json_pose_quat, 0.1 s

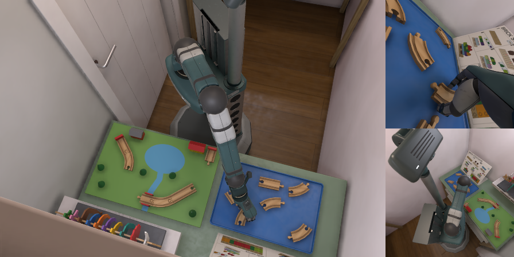R 176 628 800, 20 0 -98, -7 100 -1, 27, tips 15 16 125, 15 74 126, 6 43 70. Base. Camera 366 778 2308, -12 -38 -92, -86 51 -9
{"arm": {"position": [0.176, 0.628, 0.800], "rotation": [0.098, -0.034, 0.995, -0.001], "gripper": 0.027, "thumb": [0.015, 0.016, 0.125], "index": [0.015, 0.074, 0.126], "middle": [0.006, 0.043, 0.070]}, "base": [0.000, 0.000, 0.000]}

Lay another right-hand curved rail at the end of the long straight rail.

{"arm": {"position": [0.162, 0.631, 0.799], "rotation": [0.163, -0.123, 0.979, 0.016], "gripper": 0.012, "thumb": [0.014, 0.019, 0.124], "index": [0.015, 0.071, 0.126]}}
